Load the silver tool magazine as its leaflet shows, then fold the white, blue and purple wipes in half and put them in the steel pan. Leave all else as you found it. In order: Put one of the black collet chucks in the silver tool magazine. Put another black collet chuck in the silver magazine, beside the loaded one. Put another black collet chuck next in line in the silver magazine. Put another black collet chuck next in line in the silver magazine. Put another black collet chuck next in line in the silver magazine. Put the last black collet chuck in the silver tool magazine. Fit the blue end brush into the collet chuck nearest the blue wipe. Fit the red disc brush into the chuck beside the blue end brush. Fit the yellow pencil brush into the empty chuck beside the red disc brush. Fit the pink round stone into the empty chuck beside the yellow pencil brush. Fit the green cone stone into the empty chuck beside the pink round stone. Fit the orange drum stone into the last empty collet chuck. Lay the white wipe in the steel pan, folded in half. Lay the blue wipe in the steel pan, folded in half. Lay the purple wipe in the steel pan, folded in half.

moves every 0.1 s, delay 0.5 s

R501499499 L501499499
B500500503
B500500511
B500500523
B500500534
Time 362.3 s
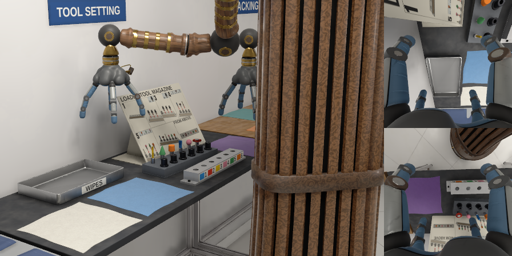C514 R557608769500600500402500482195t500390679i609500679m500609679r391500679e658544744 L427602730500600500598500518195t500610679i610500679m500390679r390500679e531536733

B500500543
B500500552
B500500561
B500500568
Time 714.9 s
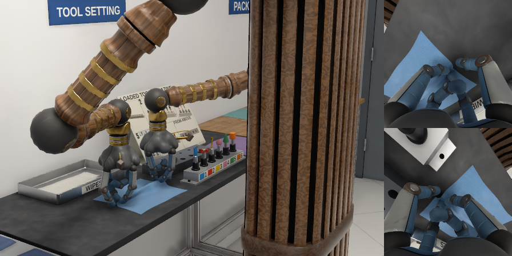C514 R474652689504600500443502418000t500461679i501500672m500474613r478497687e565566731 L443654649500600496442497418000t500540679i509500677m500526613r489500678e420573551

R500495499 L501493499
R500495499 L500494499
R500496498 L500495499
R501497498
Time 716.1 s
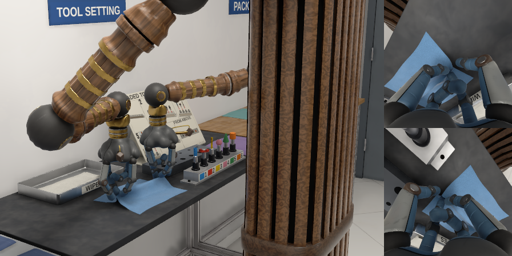C514 R474648689504600500443502418000t500461679i501500672m500474613r476497688e565564732 L443649649500600496442497418000t500540679i509500677m500526613r489500678e419571551

Ri506500501r494501501
Ri506500501r494500501
Ri506500501r494500501
Ri506500500r494500500
Ri506500500r494500500
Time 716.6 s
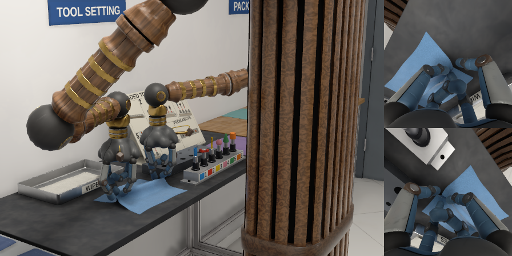C514 R474648689504600500443502418000t500461679i507500673m500474613r471499689e565564732 L443649649500600496442497418000t500540679i509500677m500526613r489500678e419571551

Ri507500501r494500500
Ri509500503r494500500
Ri509500503r494500500
Ri509500503r494500500
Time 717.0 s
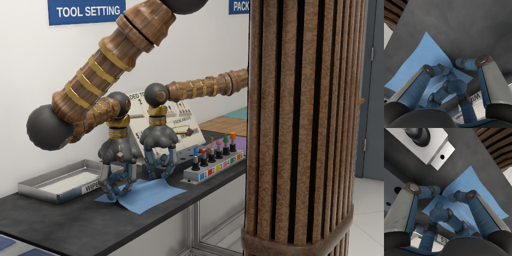C514 R474648689504600500443502418000t500460679i514500674m500474613r463500690e565564732 L443649649500600496442497418000t500540679i509500677m500526613r489500678e419571551

R500501499i509500503r494500500
R499504500501500501500i509500502r494500500
R498506500i506500501r494500499
R498506499r494500499
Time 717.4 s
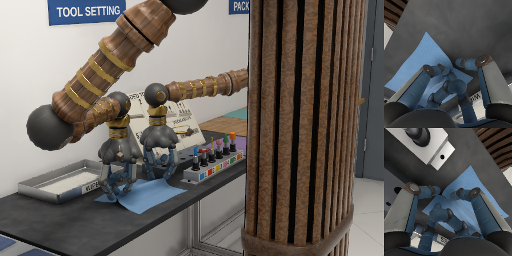C514 R474648689504600500443502418000t500460679i524500676m500474613r457500690e565564732 L443649649500600496442497418000t500540679i509500677m500526613r489500678e419571551

R498507499501500501500r494500499
R499507500501500502500r495500499
R499506500r498500499
R499505500r499500499
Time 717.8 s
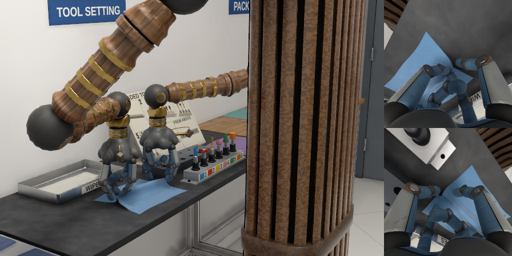C514 R473649689504600500443502418000t500460679i533500679m500474613r450500690e565565732 L443649649500600496442497418000t500540679i509500677m500526613r489500678e419571551

Rr498500499
hold
hold
Rr497501500
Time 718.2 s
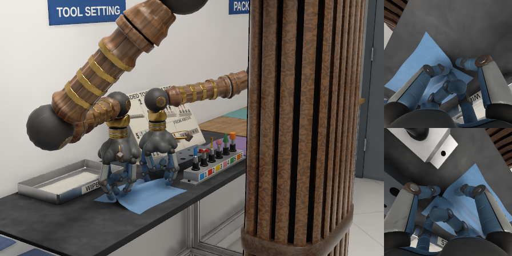C514 R472652690502600501443502418000t500460679i535500679m500474613r446500688e565566731 L443649649500600496442497418000t500540679i509500677m500526613r489500678e419571551

R502502498500500499500
R502500498
R501498499r498500500
R500496499r498500499
R500495499r499500499
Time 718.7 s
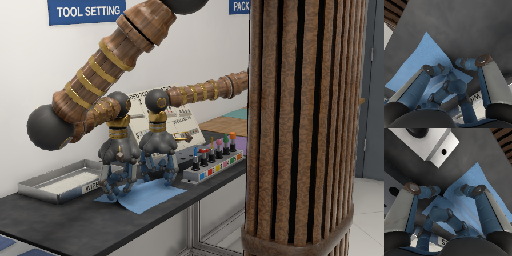C514 R472653690501600502443502418000t500460679i535500679m500474613r448500686e565566731 L443649649500600496442497418000t500540679i509500677m500526613r489500678e419571551

hold
hold
R501499499
hold
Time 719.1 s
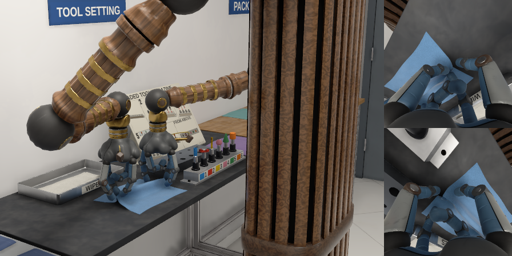C514 R472653690501600502443502418000t500460679i535500679m500474613r445500686e565566731 L443649649500600496442497418000t500540679i509500677m500526613r489500678e419571551

Rr499500498
Rr513500497
hold
Rr512500498
Rr511500498
Rr510500498
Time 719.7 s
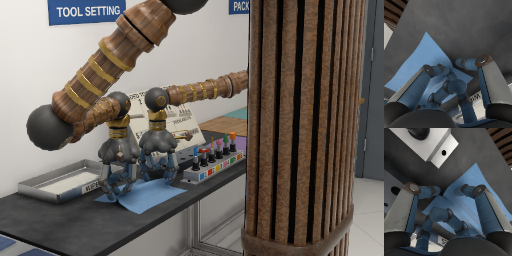C514 R472652690501600502443502418000t500460679i535500679m500474613r445500685e565565731 L443649649500600496442497418000t500540679i509500677m500526613r489500678e419571551

Rr510500498
Rr510500498
hold
hold
